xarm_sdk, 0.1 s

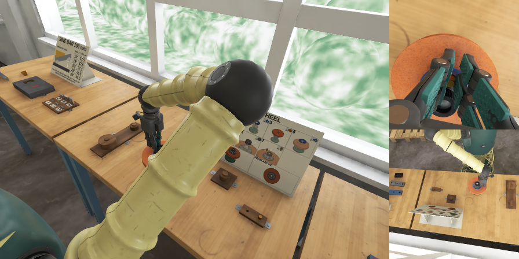R 650 -100 137, -1 0 -100, 96 -27 -1, 11. Base. Camera 49 -470 760, 75 24 -61, 34 -94 5
arm.set_servo_cartesian([650.0, -100.4, 137.2, -179.6, 0.1, 74.5])
arm.set_gripper_position(84)
base.move(0.0, 0.0, 0.0)

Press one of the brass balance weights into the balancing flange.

arm.set_servo_cartesian([649.8, -100.6, 137.3, -179.7, 0.1, 74.5])
arm.set_gripper_position(3)
